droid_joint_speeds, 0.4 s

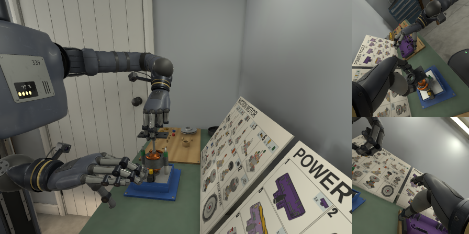R joints -30 12 -22 138 -50 -28 51, 414 -124 126, 76 11 -64, 65 -3 76, 96, tips 15 -12 123, 21 106 124, 4 106 125, -13 107 122, -28 104 102. L joints 92 48 -97 116 107 -51 -30, 425 77 172, -1 0 -100, 1 100 0, 35, tips 15 -22 124, 23 -72 125, 6 -72 125, -10 -42 56, -22 -42 51. Torso joints 751. Base. Camera 561 -421 372, -12 95 -28, 99 12 -1

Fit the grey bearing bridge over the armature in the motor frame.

[0.01, 0.00, 0.00, 0.00, 0.00, -0.01, 0.00, 0.00, 0.000, 0.000, 0.000, 0.000, 0.000, 0.000, 0.000, 0.000, 0.000, 0.000, 0.000, 0.000, 0.000, 0.000, 0.000, -0.08, -0.02, -0.02, -0.03, -0.04, 0.04, -0.06, 0.79, 0.000, 0.000, 0.000, 0.000, 0.000, 0.000, 0.000, 0.000, 0.000, 0.000, 0.000, 0.000, 0.000, 0.000, 0.000, 0.000, 0.000, 0.000, 0.000]
